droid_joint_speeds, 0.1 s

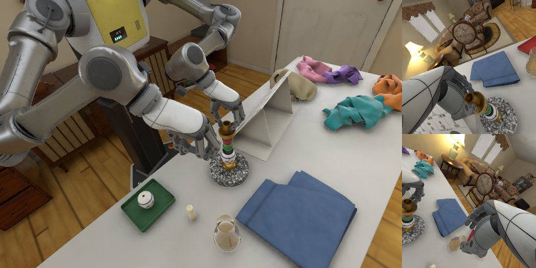R joints 34 61 -23 117 57 -78 30, 643 -337 1144, 0 0 -100, 96 30 0, 39, tips 14 23 134, 25 78 136, 7 78 136, -11 44 71. L joints 69 12 -77 94 33 -98 105, 614 -126 1034, -1 -1 -100, -98 -22 1, 22, tips 15 -31 134, 26 -70 135, 7 -69 135, -11 -47 60. Torso joints 865. Camera 848 -565 1492, -44 56 -70, 85 51 -12

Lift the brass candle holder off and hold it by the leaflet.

[0.01, 0.00, 0.00, 0.01, 0.00, -0.01, 0.01, 0.63, 0.000, 0.000, 0.000, 0.000, 0.000, 0.000, 0.000, 0.000, 0.000, 0.000, 0.000, 0.000, 0.04, 0.12, -0.08, 0.09, 0.02, 0.23, -0.19, 0.77, 0.000, 0.013, -0.010, 0.000, 0.000, 0.000, 0.000, 0.000, 0.000, 0.000, 0.000, 0.000, -0.003]
